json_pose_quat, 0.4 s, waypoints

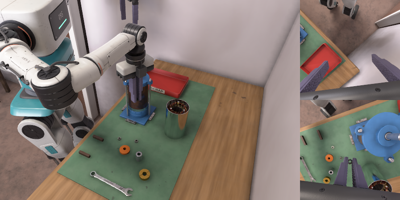R 448 -211 189, 0 0 -100, 80 61 0, 12. L 392 274 302, 0 0 -100, -50 87 0, 128. Base. Camera 484 -860 737, 2 76 -65, 100 -1 2
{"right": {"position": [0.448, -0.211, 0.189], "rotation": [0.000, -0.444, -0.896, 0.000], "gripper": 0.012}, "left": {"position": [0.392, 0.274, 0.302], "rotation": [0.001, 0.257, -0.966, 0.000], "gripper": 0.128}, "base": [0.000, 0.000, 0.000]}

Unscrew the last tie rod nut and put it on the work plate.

{"right": {"position": [0.468, -0.245, 0.123], "rotation": [-0.001, -0.628, -0.778, 0.000], "gripper": 0.000}}
